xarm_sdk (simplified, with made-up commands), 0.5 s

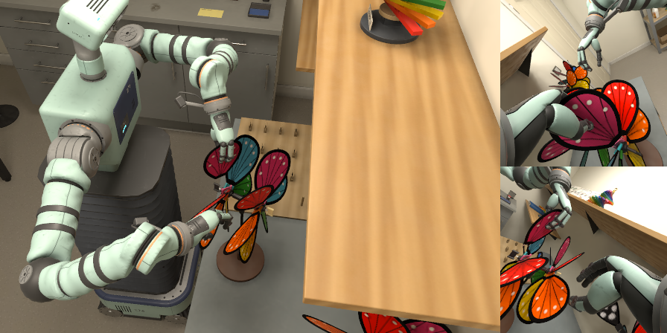R 412 -403 1227, 25 35 -90, 70 58 41, 26, tips 13 20 104, 20 59 106, 5 58 105. L 399 -207 1245, 1 -9 -100, -56 83 -8, 0, tips 13 -35 103, 20 -44 105, 5 -43 105. Base. Camera 507 -881 1994, -4 66 -75, 99 10 3
right.set_servo_cartesian([411.7, -403.1, 1226.8, 155.4, -5.7, 132.2])
right.set_gripper_position(269)
right.move_thumb(12.7, 20.3, 104.3)
right.move_index(19.9, 58.5, 105.5)
right.move_middle(5.4, 58.3, 104.8)
left.set_servo_cartesian([398.5, -206.9, 1245.1, -175.5, -2.4, -146.1])
left.set_gripper_position(0)
left.move_thumb(13.1, -34.9, 102.6)
left.move_index(19.7, -43.8, 105.4)
left.move_middle(5.3, -42.8, 104.8)
base.move(0.0, 0.0, 0.0)

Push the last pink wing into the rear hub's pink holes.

right.set_servo_cartesian([410.9, -404.0, 1226.7, 155.4, -5.7, 132.2])
right.set_gripper_position(270)
right.move_thumb(12.8, 20.1, 104.3)
right.move_index(19.9, 58.2, 105.1)
right.move_middle(5.3, 58.5, 104.9)
left.set_servo_cartesian([409.1, -207.8, 1236.9, -175.3, -2.3, -146.0])
left.set_gripper_position(6)
left.move_thumb(20.1, -77.7, 64.7)
left.move_index(11.7, -15.0, 85.4)
left.move_middle(2.4, -17.1, 83.6)
base.move(0.0, -0.1, 0.0)
